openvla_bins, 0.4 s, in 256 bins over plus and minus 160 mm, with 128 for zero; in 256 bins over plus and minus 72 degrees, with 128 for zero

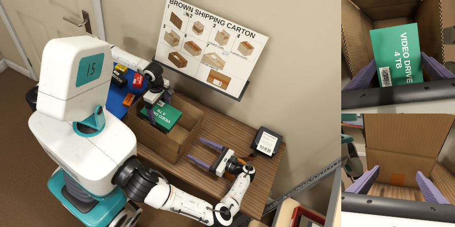R 122 166 1335, -82 -37 43, 56 -67 49, 100. L -46 -2 1291, 8 62 78, -55 68 -49, 112. Base. Camera 1293, 9 -53 -84

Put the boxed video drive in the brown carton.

128 128 128 128 128 128 199 121 171 197 128 128 128 203 128 128 128
